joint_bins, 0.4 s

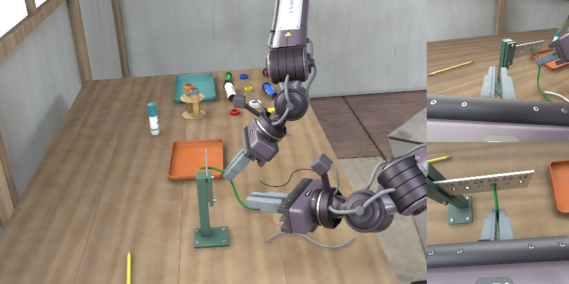R joints 76 40 -112 83 -47 -46 -18, 602 -299 97, 53 -37 -76, -57 -82 0, 4. L joints 51 -2 -67 23 -18 38 -148, 667 -126 140, 40 -90 -17, -92 -40 0, 7. Torso joints 844. Camera 1176 525 674, -49 -75 -44, -82 57 -6

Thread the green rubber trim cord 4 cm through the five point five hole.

135 130 141 113 109 169 116 0 128 128 128 128 128 128 128 20 128
